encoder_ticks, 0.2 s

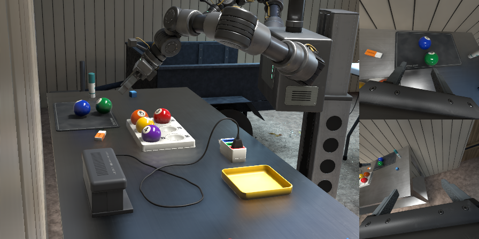R joints 26 123 2 140 -34 12 -33, 413 -352 232, 71 34 -61, 30 -94 -17, 110. L joints 120 40 -109 102 -64 -15 -30, 673 287 112, 67 -1 -74, -1 -100 0, 65. Torso joints 557. Base. Camera 530 1714 470, -3 -95 -31, -100 2 3
2340,3446,2075,3638,1657,2190,1668,110,3409,2498,803,3204,1316,1879,1709,65,557,0,0,2048

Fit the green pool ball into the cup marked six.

2340,3447,2076,3636,1657,2192,1669,110,3376,2454,796,3131,1397,1880,1625,65,556,0,0,2048
